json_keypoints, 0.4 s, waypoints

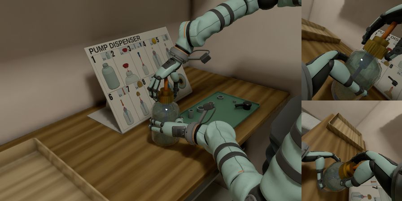R 484 49 162, 0 -1 -100, 46 89 -1, 53, tips 13 6 104, 20 72 105, 5 72 105. L 479 59 79, 79 -56 -24, -58 -81 0, 81, tips 13 14 101, 18 -81 106, 4 -81 106. Base. Camera 44 629 513, 58 -68 -45, -76 -64 -2
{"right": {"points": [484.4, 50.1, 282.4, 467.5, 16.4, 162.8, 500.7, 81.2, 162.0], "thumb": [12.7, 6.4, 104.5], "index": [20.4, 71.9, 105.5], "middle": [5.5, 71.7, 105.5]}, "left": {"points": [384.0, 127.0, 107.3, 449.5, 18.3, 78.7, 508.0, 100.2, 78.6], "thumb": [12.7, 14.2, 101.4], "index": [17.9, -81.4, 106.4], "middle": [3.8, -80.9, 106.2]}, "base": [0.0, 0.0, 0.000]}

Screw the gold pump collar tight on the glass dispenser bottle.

{"right": {"points": [485.0, 50.5, 283.5, 494.4, 15.4, 163.4, 474.4, 85.5, 163.5], "thumb": [12.6, 6.0, 104.5], "index": [20.4, 72.1, 105.5], "middle": [5.4, 71.6, 105.5]}, "left": {"points": [384.2, 127.2, 107.4, 453.2, 23.5, 78.7, 504.5, 95.3, 78.3], "thumb": [12.0, 1.5, 103.6], "index": [17.1, -61.2, 108.0], "middle": [3.7, -69.7, 105.6]}, "base": [0.2, 0.1, 0.000]}
